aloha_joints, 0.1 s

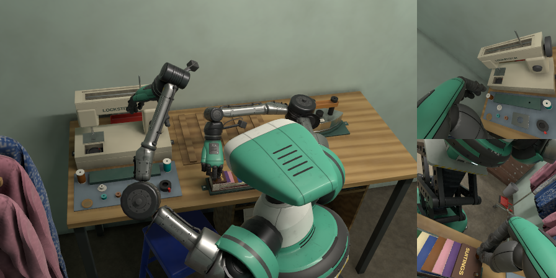R joints 107 58 -83 114 128 -84 -73, 404 -127 859, 0 0 -100, -63 78 0, 0, tips 14 42 124, 23 47 124, 5 49 123, -10 41 60, -22 40 54. L joints 128 15 -56 79 67 -115 55, 547 26 1157, 0 0 -100, -100 0 0, 96, tips 15 12 123, 21 -106 124, 4 -106 125, -13 -107 122, -28 -104 102. Torso joints 116. Base. Camera -176 752 1986, 43 -61 -67, -80 -60 4
[2.234, 0.258, -0.975, 1.384, 1.161, -1.998, 0.951, 1.00, 0.015, 0.012, 0.123, 0.021, -0.106, 0.124, 0.004, -0.106, 0.125, -0.013, -0.107, 0.122, -0.028, -0.104, 0.102, 1.876, 1.017, -1.456, 1.992, 2.233, -1.474, -1.274, 0.00, 0.014, 0.042, 0.124, 0.023, 0.047, 0.124, 0.005, 0.049, 0.123, -0.010, 0.041, 0.060, -0.022, 0.040, 0.054, 0.116, 0.000, 0.000, 0.000]

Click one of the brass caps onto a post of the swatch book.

[2.238, 0.254, -0.976, 1.375, 1.160, -1.997, 0.946, 1.00, 0.015, 0.012, 0.123, 0.021, -0.106, 0.124, 0.004, -0.106, 0.125, -0.013, -0.107, 0.122, -0.028, -0.104, 0.102, 1.858, 1.017, -1.470, 1.989, 2.216, -1.465, -1.286, 0.00, 0.017, 0.063, 0.115, 0.020, 0.039, 0.121, 0.005, 0.045, 0.122, -0.010, 0.042, 0.058, -0.021, 0.041, 0.053, 0.115, 0.000, 0.000, 0.000]
